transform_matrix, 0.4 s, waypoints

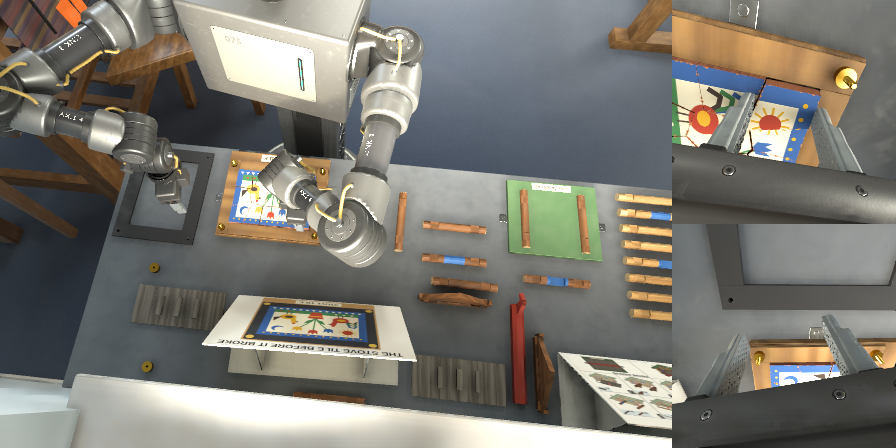R 371 -186 123, 0 0 -100, -92 -39 0, 71. L 311 112 44, 0 0 -100, 98 18 0, 56. Base. Camera 714 320 1179, -34 -9 -94, -29 96 1
right matrix: 0.393 -0.919 0.001 0.371 -0.919 -0.393 -0.003 -0.186 0.003 0.001 -1.000 0.123; gripper: 0.071
left matrix: -0.184 0.983 0.003 0.311 0.983 0.184 0.003 0.112 0.003 0.004 -1.000 0.044; gripper: 0.056
base: 0.000 0.000 0.000

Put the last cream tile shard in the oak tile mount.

right matrix: 0.394 -0.919 -0.005 0.371 -0.919 -0.394 0.002 -0.185 -0.004 0.004 -1.000 0.123
left matrix: -0.184 0.983 0.004 0.312 0.983 0.184 0.002 0.113 0.002 0.004 -1.000 0.043; gripper: 0.071
